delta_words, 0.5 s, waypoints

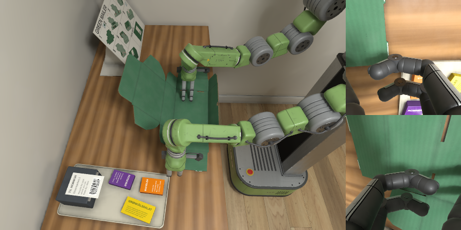R 70 834 758, 0 93 36, -2 36 -93, 66, tips 18 25 94, 18 106 126, -18 105 127, -18 22 98. L 6 833 290, -4 99 -13, -8 -14 -99, 64, tips 18 -25 94, 18 -105 127, -18 -104 128, -18 -22 97. Base. Camera 867, 0 83 55, 100 0 0

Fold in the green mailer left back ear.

R right 2 down 8 away 3 tipaway 3 tipright 1 close 15t500500500i500494506m500498502r500500500 L left 23 up 1 away 1 tipleft 2 open 1i500499499m500500500r500500500 B500500500
